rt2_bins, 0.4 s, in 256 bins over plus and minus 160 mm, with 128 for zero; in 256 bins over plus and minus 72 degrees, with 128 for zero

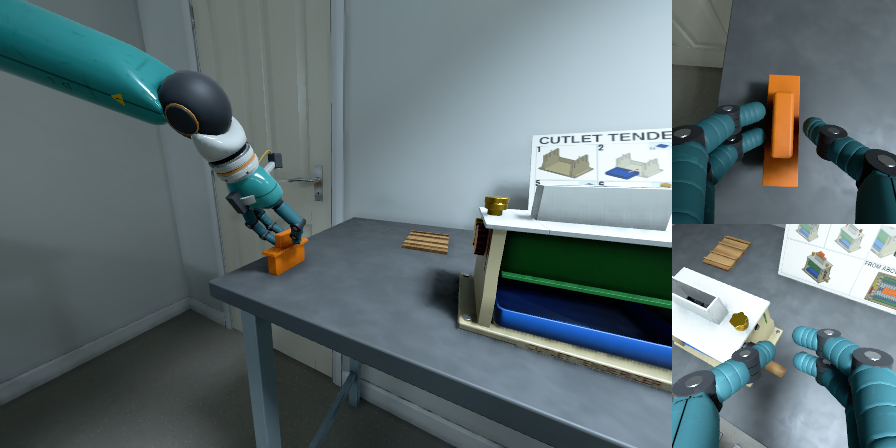R 500 -266 231, 65 38 -65, 50 -87 -1, 13, tips 0 -16 145, 12 15 147, -12 15 146. L 495 326 66, 58 2 -81, 2 -100 0, 30, tips 0 24 145, 12 -23 147, -12 -23 147. Base. Head 29 14. Camera 189 46 188, 85 47 -24, 49 -87 0

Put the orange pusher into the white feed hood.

0 128 128 128 128 128 128 228 128 128 128 128 128 128 128 128 128 128 128 128 128 128 128 225 128 125 128 128 133 128 128 133 128 128 128 128 128 128
